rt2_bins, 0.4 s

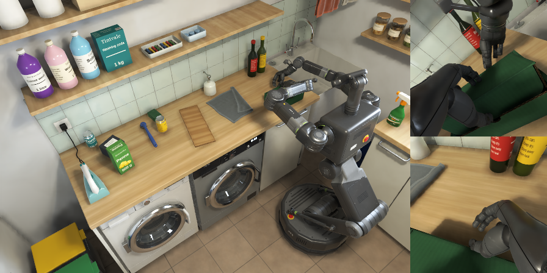R 666 -145 62, -19 58 -79, 96 -4 -26, 23, tips 15 28 125, 23 66 125, 6 65 125, -10 40 66, -22 39 60. L 528 -111 101, 31 -2 -95, -95 5 -31, 68, tips 15 -7 125, 24 -90 125, 6 -90 125, -10 -40 66, -21 -39 60. Base. Camera -562 1220 1401, 60 -35 -72, -57 -82 -8

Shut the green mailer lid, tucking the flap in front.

0 128 128 128 128 128 128 188 129 128 128 128 128 128 128 128 128 128 128 128 128 128 128 124 128 127 130 169 128 78 128 129 128 128 129 129 128 129 128 128 128 128 128 128 128 128 128 128
